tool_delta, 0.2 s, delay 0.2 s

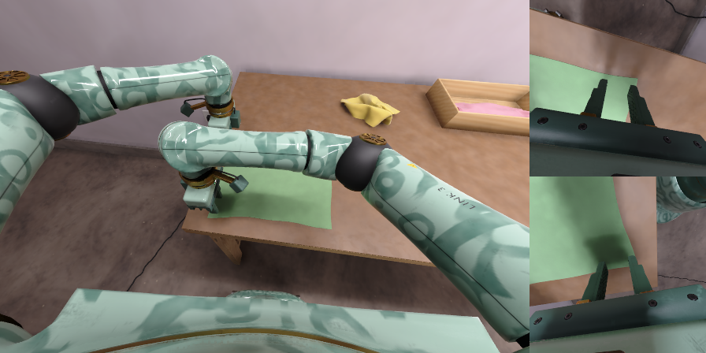R -125 443 206, 1 100 -1, -10 -1 -99, 32. L -113 443 407, -1 100 -1, 9 1 100, 32. Base. Camera 481, 0 84 54, 100 0 0

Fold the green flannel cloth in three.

R495500502500499500500 L500503504499500500500
